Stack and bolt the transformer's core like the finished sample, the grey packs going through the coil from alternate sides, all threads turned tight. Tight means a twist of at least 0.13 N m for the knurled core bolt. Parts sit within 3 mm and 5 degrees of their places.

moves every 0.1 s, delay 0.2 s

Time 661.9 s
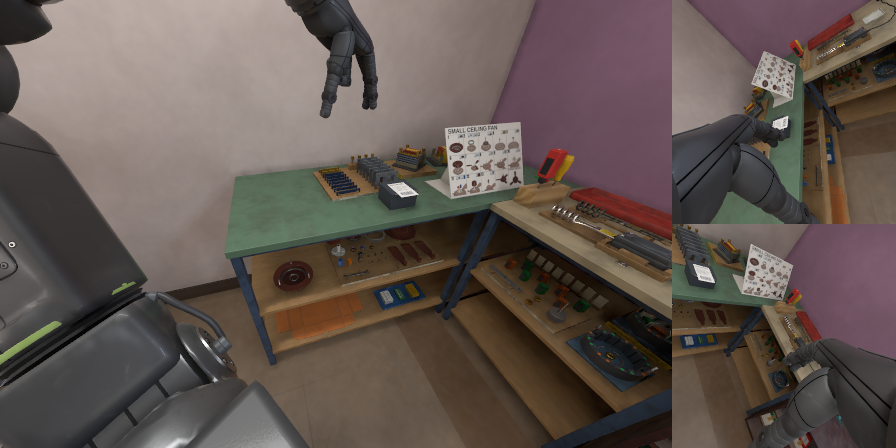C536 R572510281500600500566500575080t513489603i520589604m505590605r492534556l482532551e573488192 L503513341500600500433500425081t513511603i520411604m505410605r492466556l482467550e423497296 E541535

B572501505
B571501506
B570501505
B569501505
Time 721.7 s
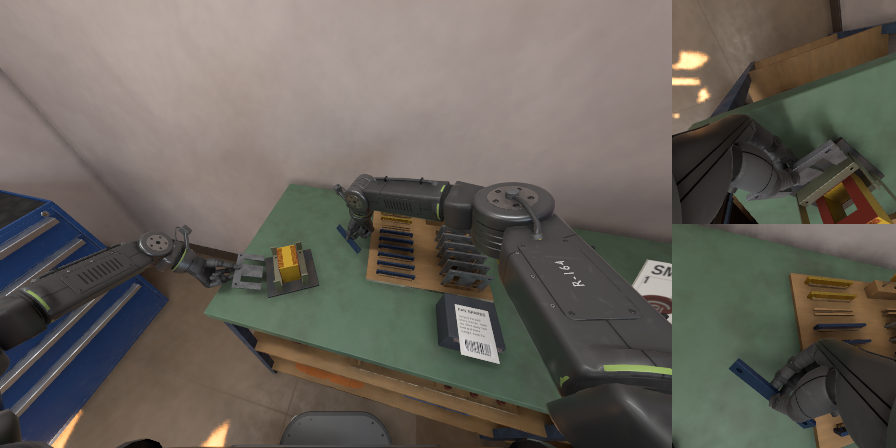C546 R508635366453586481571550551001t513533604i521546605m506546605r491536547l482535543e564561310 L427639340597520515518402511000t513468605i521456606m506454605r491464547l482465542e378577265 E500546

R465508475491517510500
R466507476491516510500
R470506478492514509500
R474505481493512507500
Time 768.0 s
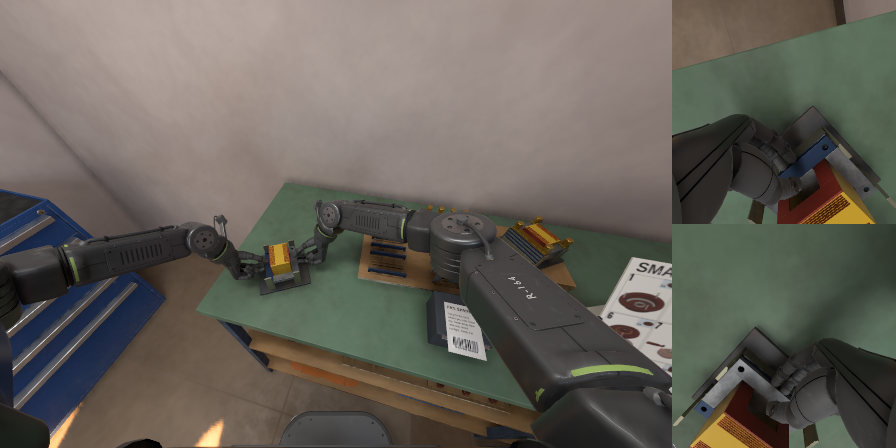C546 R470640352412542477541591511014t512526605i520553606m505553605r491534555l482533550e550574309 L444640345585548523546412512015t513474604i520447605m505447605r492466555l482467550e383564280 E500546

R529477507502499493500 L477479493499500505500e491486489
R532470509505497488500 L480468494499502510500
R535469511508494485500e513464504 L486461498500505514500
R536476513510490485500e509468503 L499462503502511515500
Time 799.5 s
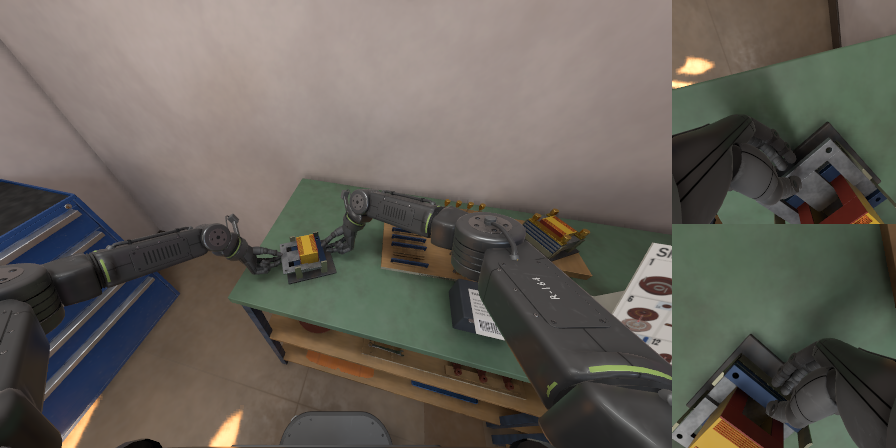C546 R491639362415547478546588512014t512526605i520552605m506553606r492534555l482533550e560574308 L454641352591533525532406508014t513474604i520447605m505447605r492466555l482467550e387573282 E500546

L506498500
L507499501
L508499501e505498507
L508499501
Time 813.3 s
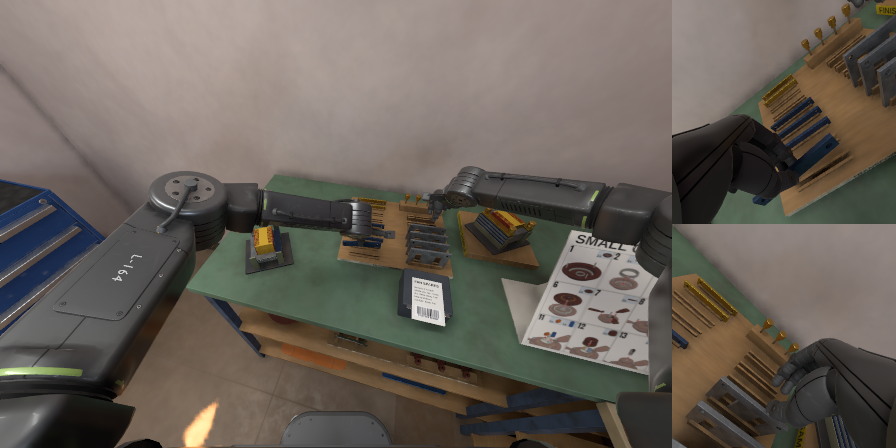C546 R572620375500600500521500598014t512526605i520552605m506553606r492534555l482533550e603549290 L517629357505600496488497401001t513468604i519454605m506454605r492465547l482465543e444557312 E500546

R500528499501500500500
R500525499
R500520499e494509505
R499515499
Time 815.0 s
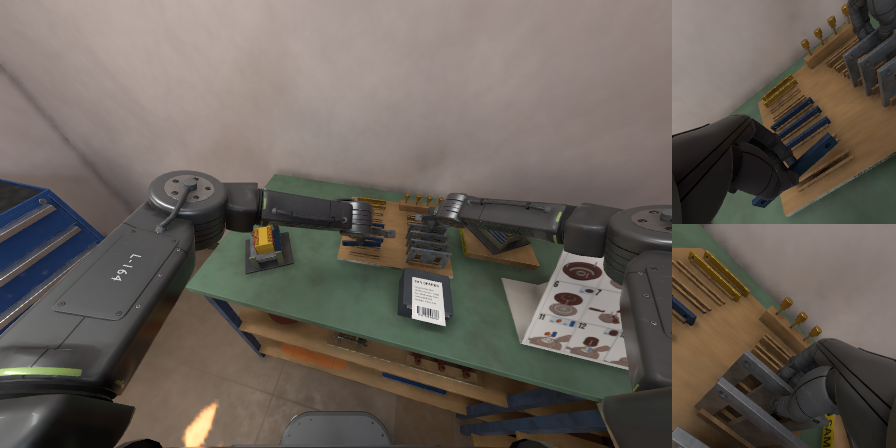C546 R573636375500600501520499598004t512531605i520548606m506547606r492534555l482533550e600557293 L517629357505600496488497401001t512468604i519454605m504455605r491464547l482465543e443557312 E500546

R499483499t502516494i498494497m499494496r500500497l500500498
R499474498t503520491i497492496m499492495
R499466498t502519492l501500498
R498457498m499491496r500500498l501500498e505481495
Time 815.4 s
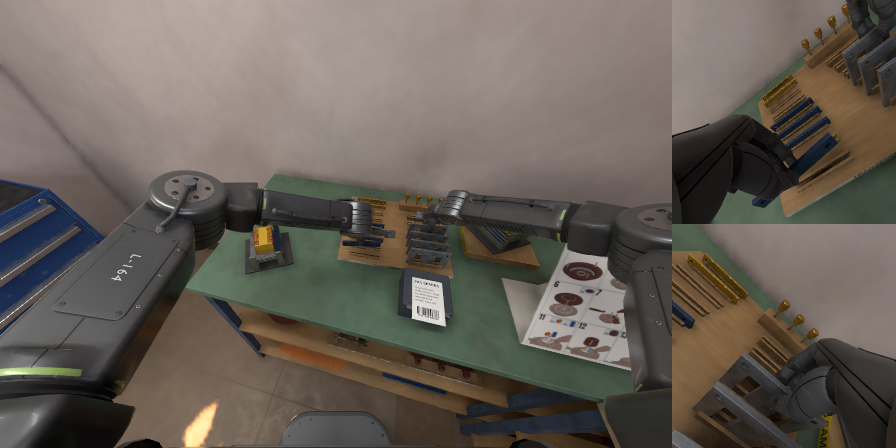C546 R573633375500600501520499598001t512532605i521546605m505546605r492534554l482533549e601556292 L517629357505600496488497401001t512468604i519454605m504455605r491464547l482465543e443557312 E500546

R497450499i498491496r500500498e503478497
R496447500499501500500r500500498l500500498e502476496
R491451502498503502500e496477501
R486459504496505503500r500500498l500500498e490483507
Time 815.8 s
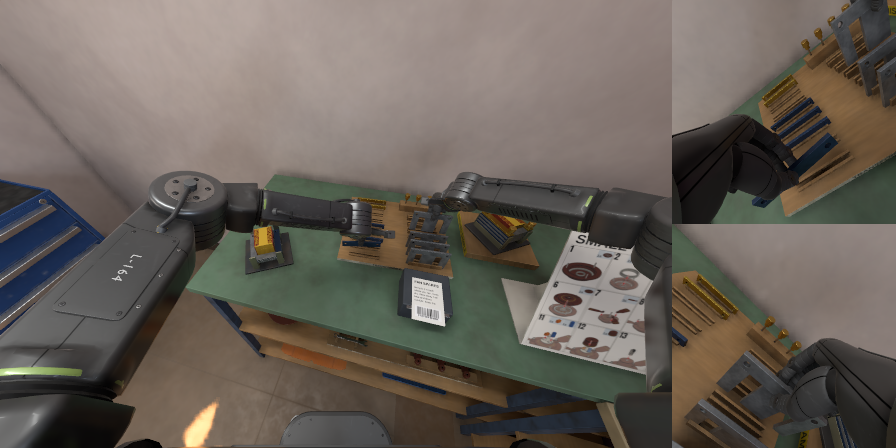C546 R573622375500600501521499598000t512533604i520546605m505546605r492534551l483533547e603550290 L517629357505600496488497401001t512468604i519454605m504455605r491464547l482465543e443557312 E500546

R483469504495506504500e487488510
R483478503495505503500e487492510
R488486502497503502500m500491495r499501498l500501498e489495509
hold
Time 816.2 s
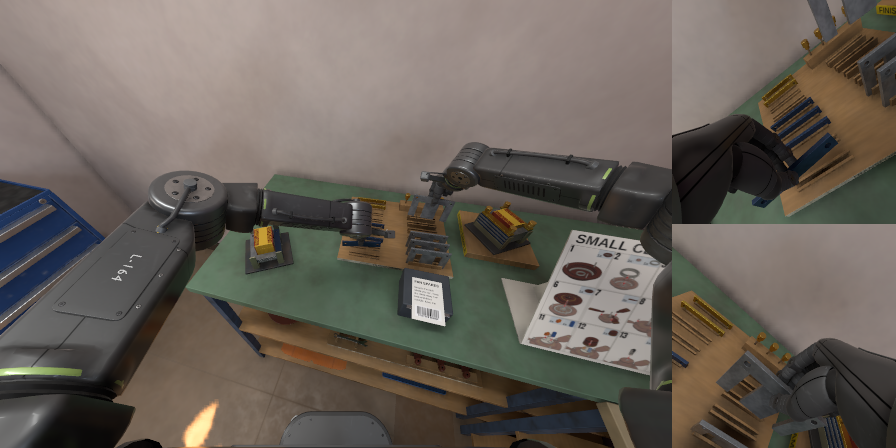C546 R568607377497600497526504597000t512533604i520546605m505546606r492534549l482533545e601544291 L517629357505600496488497401001t512468604i519454605m504455605r491464547l482465543e443557312 E500546

R497496499
hold
hold
Ri498491497r500501499l500501500
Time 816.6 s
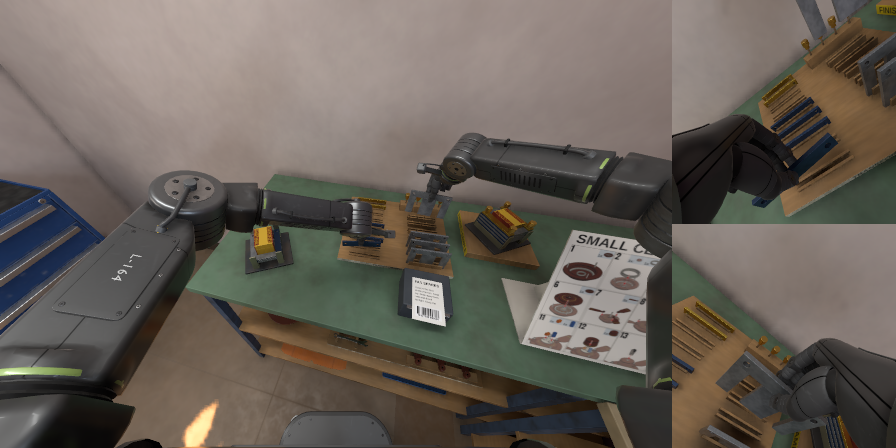C546 R566604377495600495527506596000t512533604i520546605m506546605r491535547l482534543e599542292 L517629357505600496488497401001t512468604i519454605m504455605r491464547l482465543e443557312 E500546

B501501500
B507506500
B519515499
B531524499
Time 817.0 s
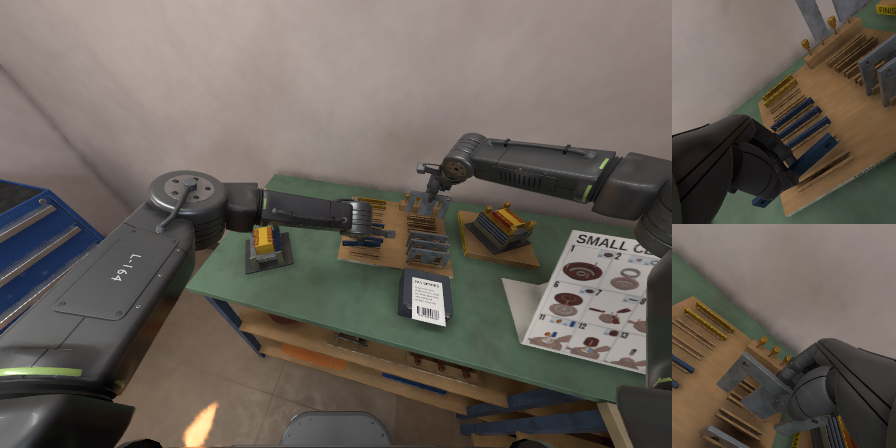C546 R566604377495600495527506596000t512533604i520546605m506546605r491536547l482535543e599542292 L517629357505600496488497401001t512468604i519454605m504455605r491464547l482465543e443557312 E500546

R495500504499500500500 B537529499
B535528500
B527522500
B514511500
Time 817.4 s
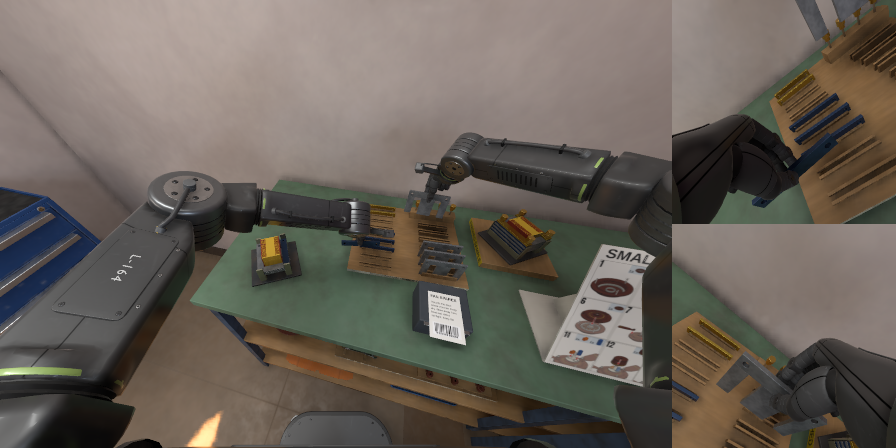C546 R565604378495600495527506596000t512533604i519546606m506546605r491536547l482535543e598542294 L516629358505600496488497401001t512468604i519454605m504455605r491464547l482465543e442558313 E500546

hold
hold
hold
hold
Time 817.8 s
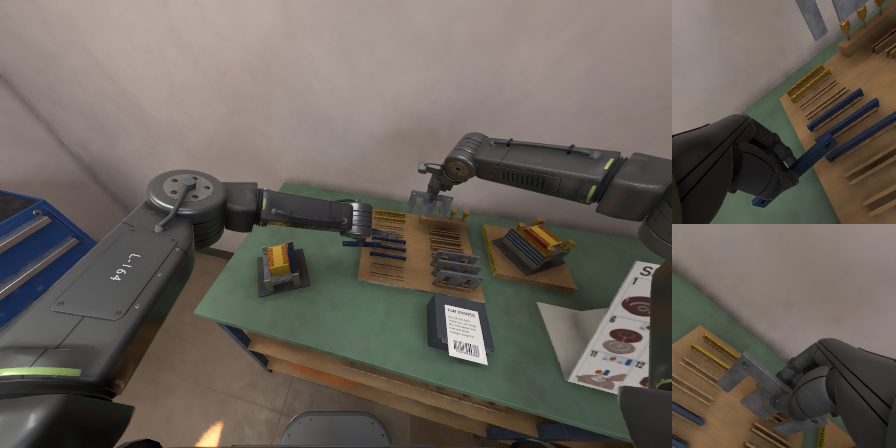C546 R567604376495600495527507596000t512533604i519546606m506546605r491536547l482535543e601542291 L517629356505600496487497401001t512468604i519454605m504455605r491464547l482465543e444557311 E500546

hold
hold
hold
hold
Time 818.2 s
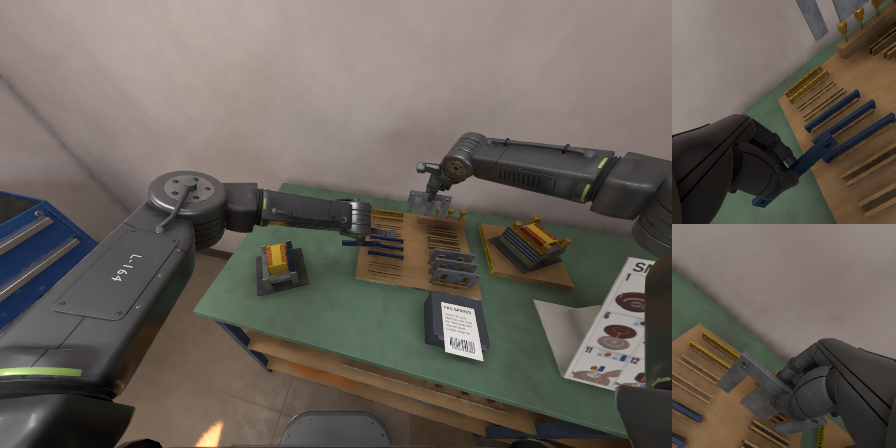C546 R566605377495600494527507596000t512533604i519546606m506546605r491536547l482535543e599542292 L517629357505600496488497401001t512468604i519454605m504455605r491464547l482465543e444557311 E500546

hold
hold
hold
hold
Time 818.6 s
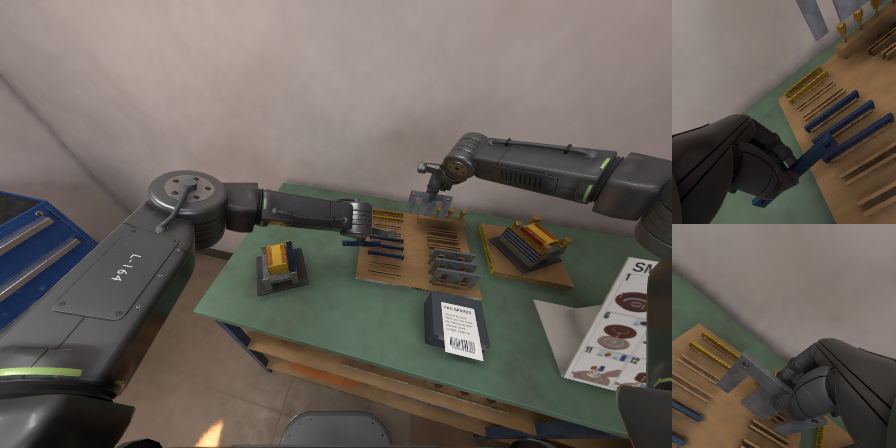C546 R566604377495600495527507596000t512533604i519546606m506546605r491536547l482535543e599542293 L517629357505600496488497401001t512468604i519454605m504455605r491464547l482465543e443557312 E500546

R495500497499501501500 L494495497499498499500
R492503496497503503500 L489491495498495499500
R485507495495505506500 L480487494497491498500
R480510495493507508500 L471485494495488497500
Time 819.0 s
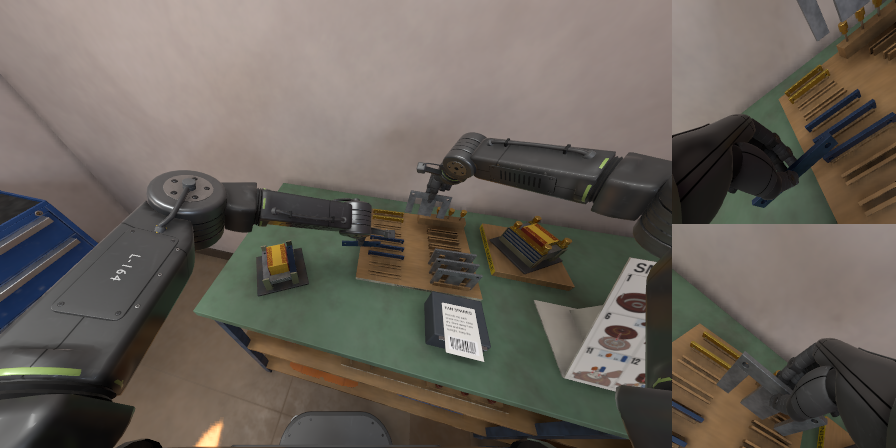C546 R566605377494600494528508596000t512533604i519546606m506546605r491536547l482535543e599542292 L516628356505600496489496401001t512468604i519454605m504455605r491464547l482465543e443557312 E500546

R474513494491509510500 L461484493494484495500
R470516493489510512500 L452483491493482494500e457490494
R467517491488511514500 L446484489493480492500
R465517490487512514500 L442485489492479492500t500487495
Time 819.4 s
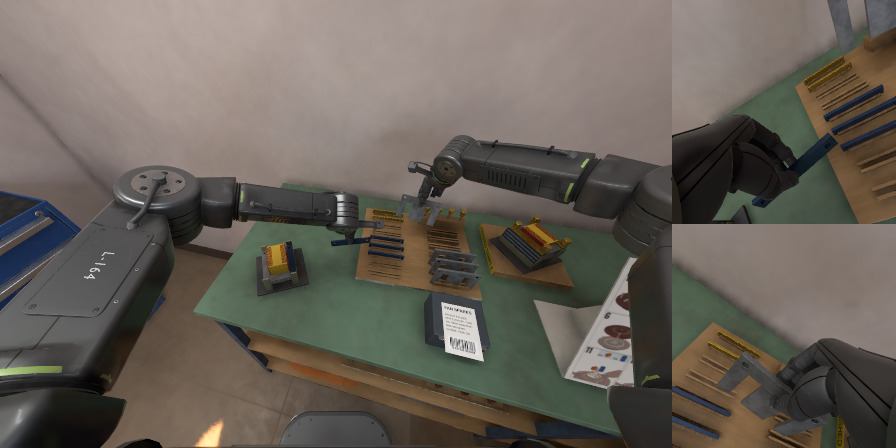C546 R560608376486598488533517593000t512533604i519546606m506546605r491536547l482535543e596544295 L508624355509599492500492400001t512468604i519454605m504455605r491464547l482465543e435555311 E500546

R465517490487513514500t501517493m498490494 L441488489492478492500e448493482
R464516490487513514500e481516513 L441489489492478492500e449494479
R465516490487512515500e481515512 L442491489492479491500e451497477
R465514490487512515500t502517493m500491496 L442492489492479491500e453499474
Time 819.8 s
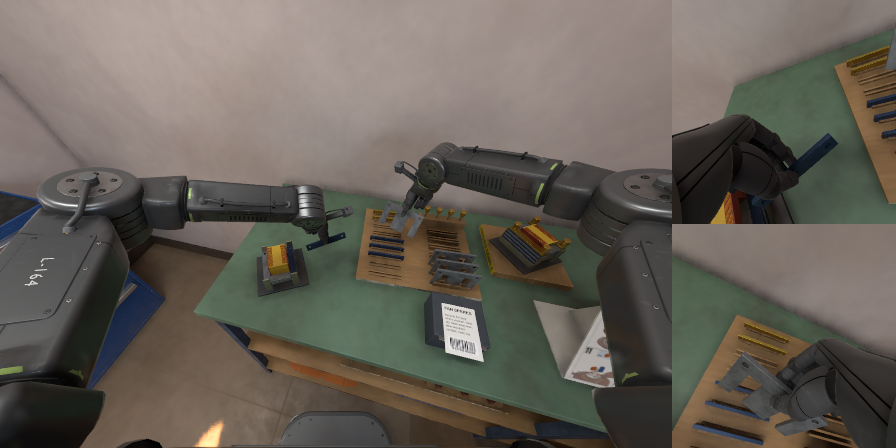C546 R549615373468592477541536584000t512533604i519546606m506546605r491536547l482535543e591548299 L490620352521597487523483404001t512468604i519454605m504455605r491464547l482465543e418553307 E500546

R465514489487512515500 L443495489492479491500e457501473
R465513489487513514500 L445496490492479491500e461501472
R465513489487513514500 L447498490492479491500
R465514488487513514500 L449500490492479491500
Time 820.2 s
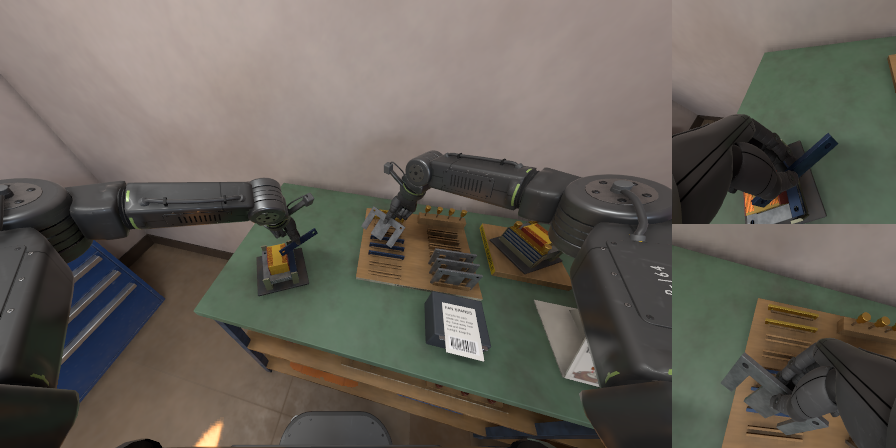C546 R534620370447579469545558568001t512533604i519546606m504546605r491536547l482535543e586553303 L470617348536592486545469416001t512468604i519454605m504455605r491464547l482465543e402551299 E500546

R465513488487512515500 L452501490492479492500
R465512488488512515500 L454503491492479492500
R466512488488512515500 L458504491492479491500
R465512487487513515500 L460506492492479491500
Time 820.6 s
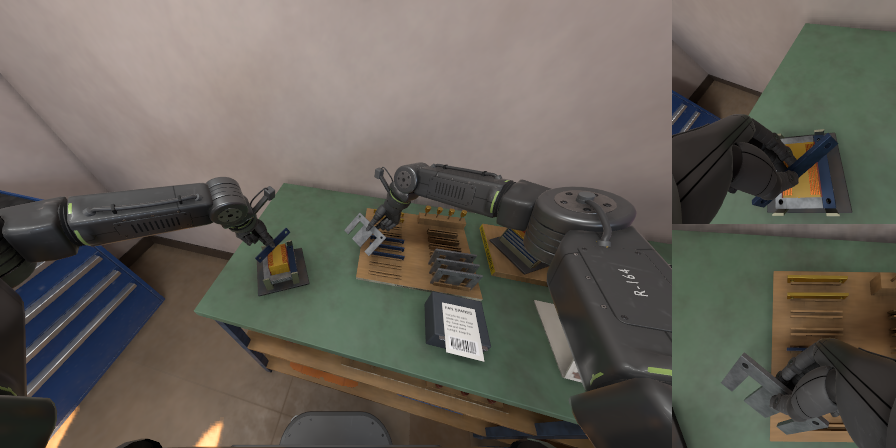C546 R522625366430563467543574551001t512533604i519546606m504546605r491536547l482535543e582559305 L453617346549586488560457433001t512468604i519454605m504455605r491464547l482465543e389552288 E500546

R466512486487513515500 L464508492492479491500
R466512486487513515500 L467510492492480491500m500509495
R465513487487512515500 L471512493492480491500
R466513486487512514500 L476514493492480492500e493503489
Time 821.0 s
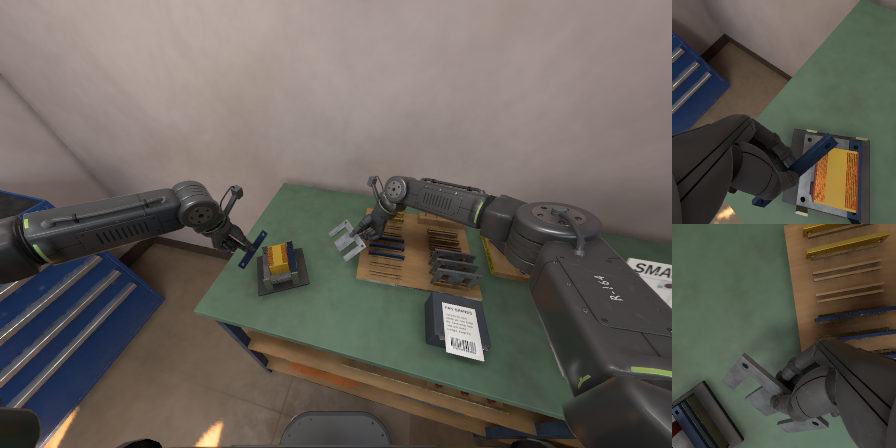C546 R511628363417547470536586536001t512533604i519546606m504546605r491536547l482535543e579566305 L441619344559581493568446451001t512468604i519454605m504455605r491464547l482465543e382555279 E500546

R467513487487512514500e487523498 L481516494491479492500
R469513487488511513500e488521497 L487519495491479492500
R474512489490510512500e488520498 L494522496491480493500
R478510490492508510500t501517493e490518497 L500524497492481493500
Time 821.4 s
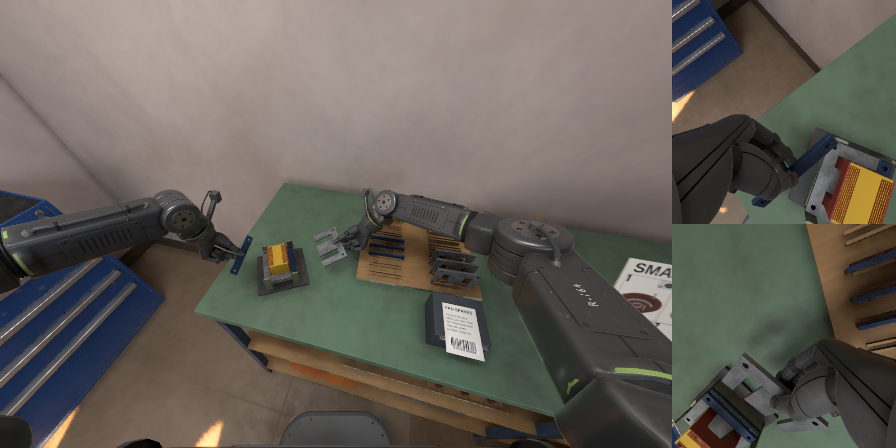C546 R497633359406526478523596515001t512533604i519546606m504546605r491536547l482535543e575574305 L432624342569573501571433477001t512468604i519454605m505455605r491464547l482465543e379556274 E500546

R484508492494506508500e492514497 L506523497493484494500
R489505494496504506500 L510521498494486495500
R494502496 L511516498495490497500
R498500497499501502500 L509512499496493498500
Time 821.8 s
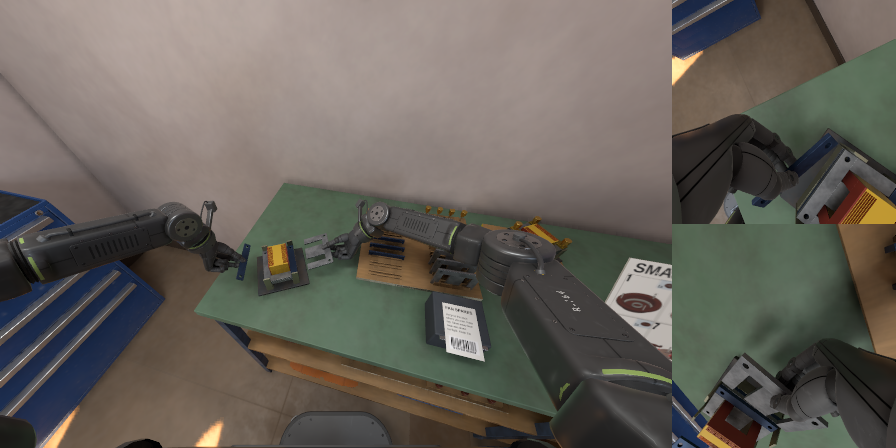C546 R490636356402514485513599504001t511533604i519546606m504546605r491536547l482535543e572580304 L432632342573567510568426498001t512468604i519454605m505455605r491464547l482465543e379559275 E500546

L506506499498496499500
hold
hold
hold
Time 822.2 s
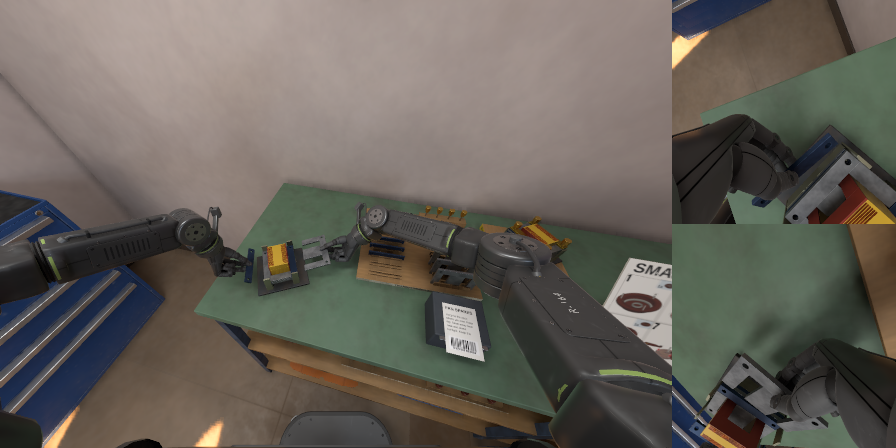C546 R488637356402511486511599502001t511533604i519546606m504546605r491536547l482535543e572581303 L434636342574566513566425507001t512468604i519454605m505455605r491464547l482465543e381561277 E500546

hold
Lt501487495
R502499499
L503499499
hold
R502498498
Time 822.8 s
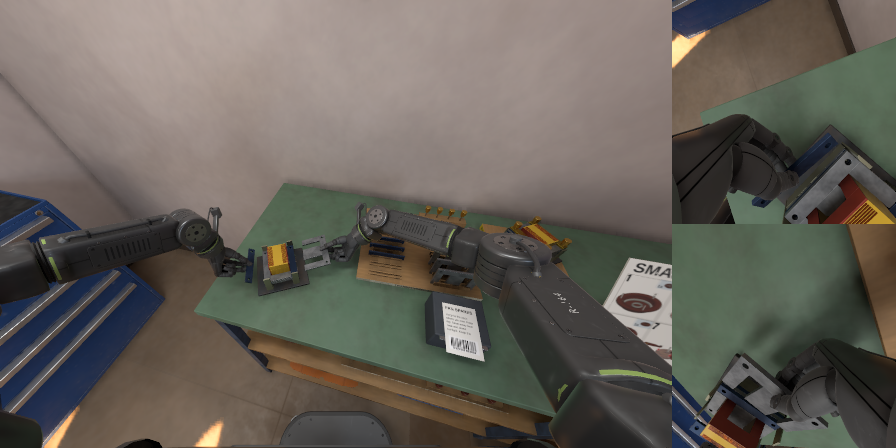C546 R488637356402511486511599502001t511533604i519546606m504546605r491536547l482535543e572581303 L435636342574566513565425507001t512468604i519454605m505455605r491464547l482465543e381561277 E500546

hold
hold
R501499499
hold
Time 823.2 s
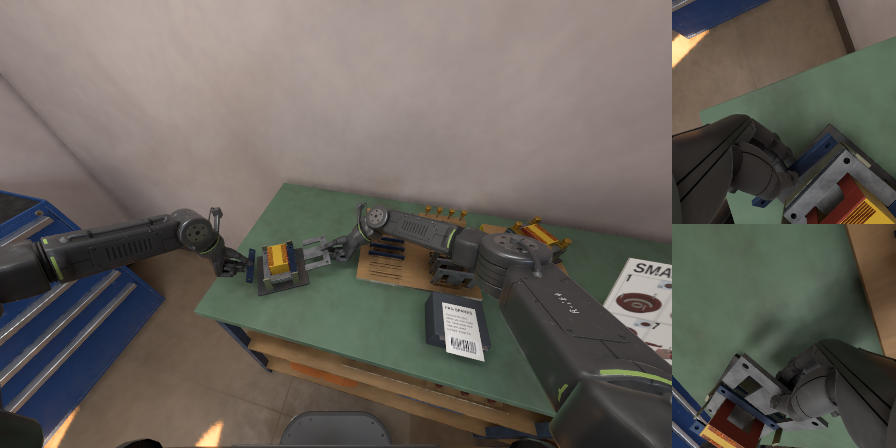C546 R489637356402511486511599502001t511533604i519546606m504546605r491536547l482535543e572581303 L435636342574566513566425507001t512468604i519454605m505455605r491464547l482465543e381561278 E500546

R499500498500500501500 L502499499500500499500
R497500497500501503500 L505499499
R496501497500501504500t500516493 L507500499
R495501497500501505500 L508500500
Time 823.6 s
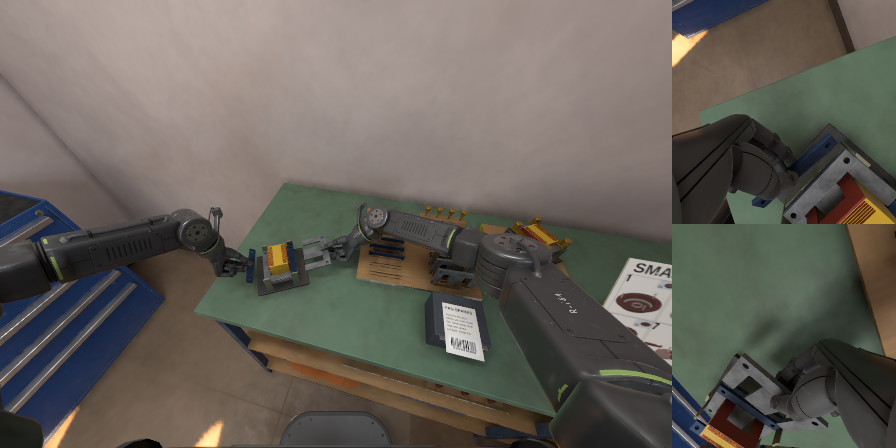C546 R489637356402511486511599502000t511533604i519546606m504546605r491536547l482535543e572581303 L435636342574566513565425507001t512468604i519454605m505455605r491464547l482465543e381561278 E500546

R495502497500500505500 L507500500501500500500
R494502497500500506500 L507500500
R494502497500500505500 L507500500501499499500
R494501497500500505500 L507501500
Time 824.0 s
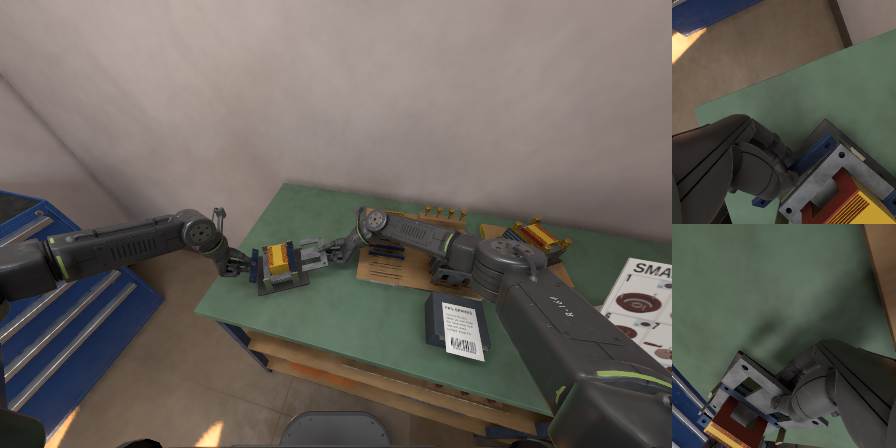C546 R486638355401505486505600502001t511533604i519546605m504546605r491536547l482535543e571584303 L437637342575565513565424507001t512468604i519454605m505455605r491464547l482465543e382561279 E500546

R494501496 L507500500
R495500496500500503500 L507500500
R496500497 L506499500
R496499497 L505500501
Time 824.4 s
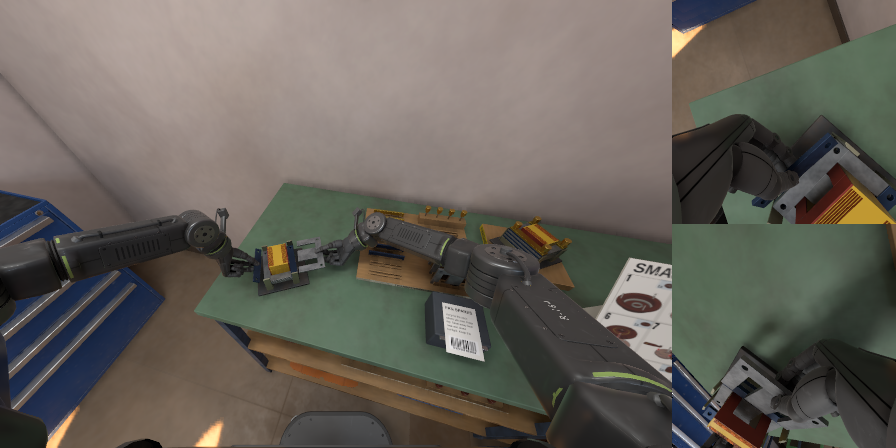C546 R484639355401501486501600502001t511533604i519546605m504546605r491536547l482535543e569587302 L439637343575564514564424507001t512468604i519454605m505455605r491464547l482465543e383562279 E500546

R497499496 L504499501
R498499496 L504499501
R498499496 L504499501
R497499497500499500500 L505499500500499500500
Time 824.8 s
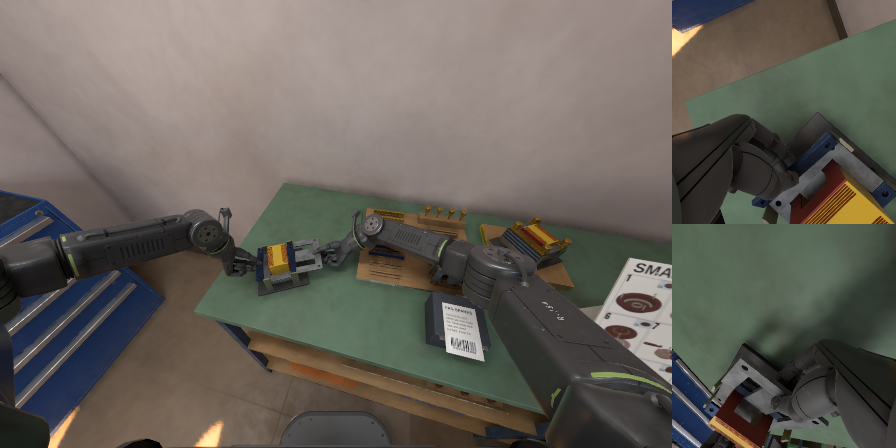C546 R483639354401500486499600502001t510533604i519546605m504546605r491536547l482535543e569588301 L441638343575564514564424507001t512468604i519454605m505455605r491464547l482465543e384562281 E500546

R495499498500498500500 L506500500500498500500
R495500499500497500500t502517493 L506500499500497500500
R495500500500497500500 L506500499500496500500
R495500499500497500500 L506500499500496500500
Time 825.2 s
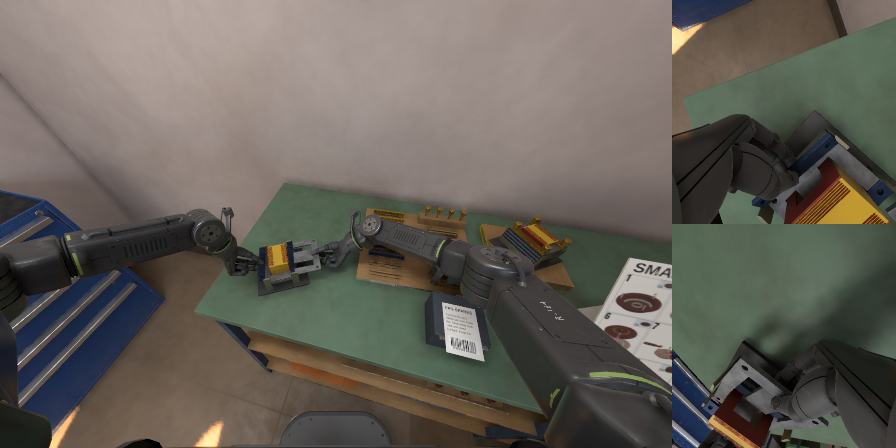C546 R481639353401500485499600502001t511533604i519546605m504546605r491536547l482535543e568588302 L442638344575564515564424508001t512468604i519454605m505455605r491464547l482465543e384563281 E500546

R495499500500497500500 L507500499500496500500
R495499499500496501500 L507500499500496500500
R495499500
R495500499500497500500 L503499499500498500500
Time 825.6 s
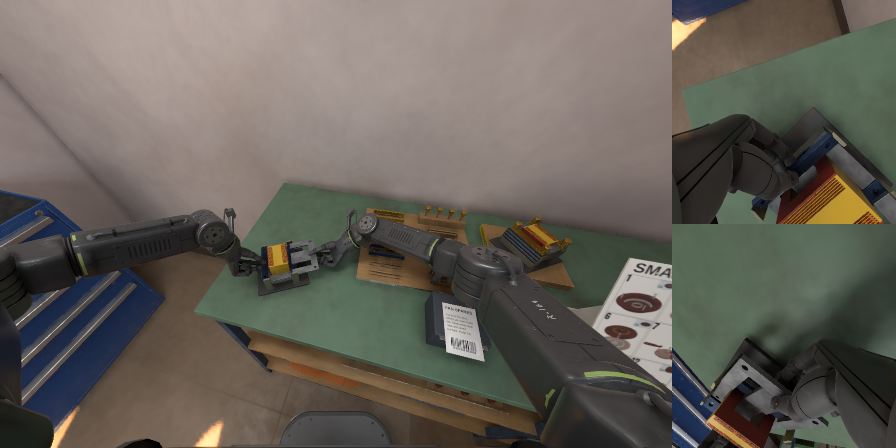C546 R479640354402500481500600502001t511533604i519546605m504546605r491536547l482535543e564588302 L444638344574564519563423512001t512468604i519454605m505455605r491464547l482465543e385563282 E500546

R494500498
R494499497
R494499496
R494499497
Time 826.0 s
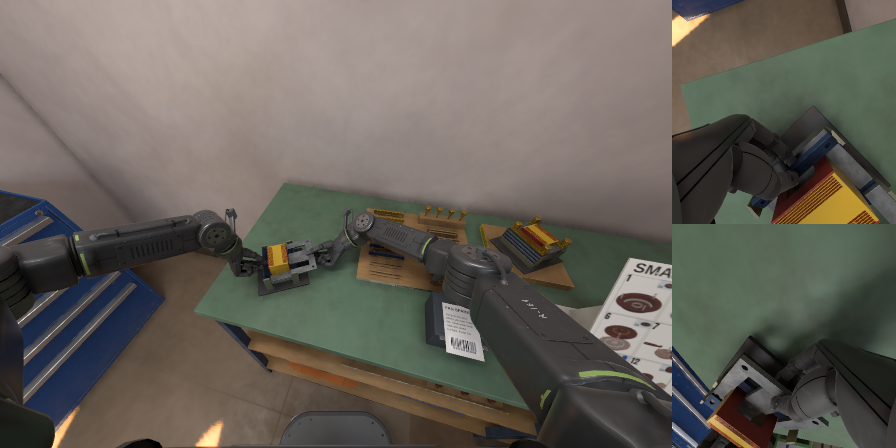C546 R477640354402500478500600502001t511533604i519546605m504546605r491536547l482535543e560588303 L445638344574564520563423513001t512468604i519454605m505455605r491464547l482465543e385563283 E500546

R495499497
R494499497
R494499496
R494499496 Lt502487496i499508497
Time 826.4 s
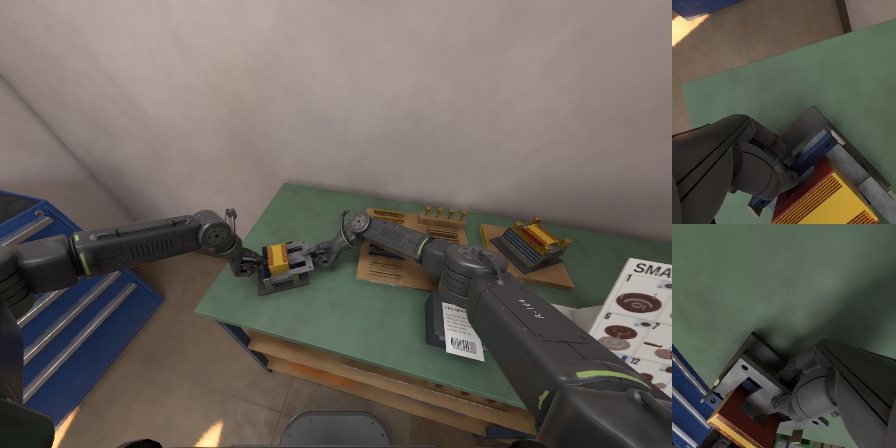C546 R475640353402500478500600502001t511533604i519546605m504546605r491536547l482535543e558589303 L445638344574564520563423513001t512468604i519454605m505455605r491464547l482465543e385563283 E500546

R494499496
R494499497
R494499497
R495499497
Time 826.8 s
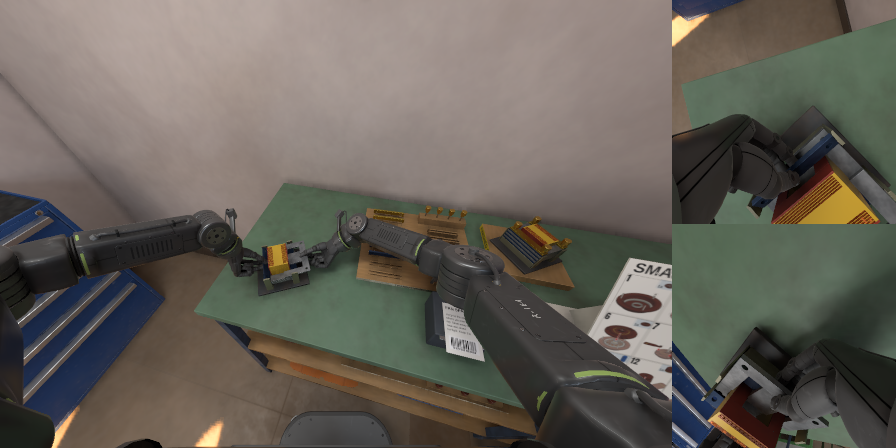C546 R473640352402500478500600502001t511533604i519546605m504546605r491536547l482535543e557589303 L445638344574564520563423513001t513469604i520455605m505455605r491464547l482465543e386563283 E500546

R496499497
hold
hold
Lt501485494m500507496
